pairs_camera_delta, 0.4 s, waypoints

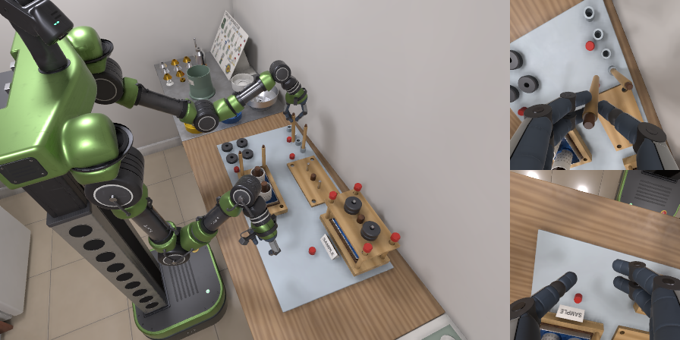R 31 244 968, 4 65 76, -66 -55 51, 43, tips 0 -31 145, 12 30 147, -12 30 147. L 175 -229 1318, 4 64 77, 98 12 -15, 6, tips 0 11 145, 12 -13 146, -12 -12 146. Base. Camera 1085, -4 -65 -76

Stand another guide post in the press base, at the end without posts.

R: position x=+0 y=+0 z=+0 thumb thumb_x=+0 thumb_y=+0 thumb_z=+0 index index_x=+0 index_y=+0 index_z=+0 middle middle_x=+0 middle_y=+0 middle_z=+0 | L: position x=-32 y=+120 z=-110 rotation rx=+0.2 ry=+6.6 rz=+9.0 grip=-6 thumb thumb_x=+0 thumb_y=-5 thumb_z=-2 index index_x=+0 index_y=+5 index_z=-1 middle middle_x=+0 middle_y=+5 middle_z=-1 | base forward=+0 left=+0 turn_left=+0.0
